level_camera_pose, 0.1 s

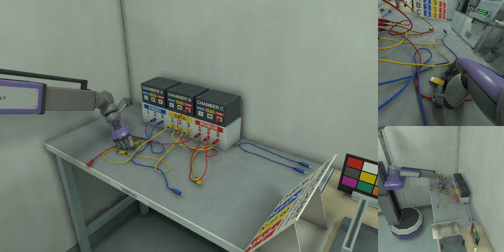R -246 667 1116, 38 91 15, 29 4 -96, 2, tips 18 32 104, 18 61 104, 6 36 87, -9 31 78, -19 33 70. Base. Camera 1423, -1 46 89, 100 2 0
R438667529538591515529504404002t500500500i500500500m500500500r500500500l500500500 B500500500

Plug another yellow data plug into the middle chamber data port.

R439667529538591515529504404001t499501500i500501501r501500500l501500500
